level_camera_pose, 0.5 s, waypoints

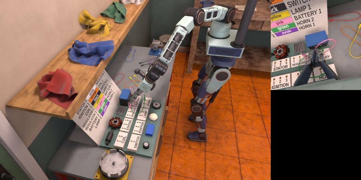R -37 839 893, -50 85 14, 25 -1 97, 4. Base. Camera 1721, -2 66 75, 100 3 0
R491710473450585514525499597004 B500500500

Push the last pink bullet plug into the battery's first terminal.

R491714474451586514525499597000
